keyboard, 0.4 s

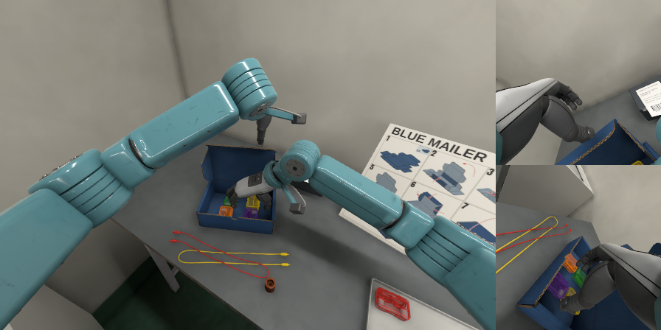R 8 436 367, 3 97 23, -99 0 14, 74, tips 15 3 125, 22 91 126, 4 91 125. L 37 253 465, 4 95 31, -12 31 -94, 52, tips 15 -13 125, 21 -80 125, 4 -80 125. Base. Head 0 38. Camera 1312, 0 62 78, 100 0 0

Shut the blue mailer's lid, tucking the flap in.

R> d69 r19 s12 k7 e1 j1 L> x1
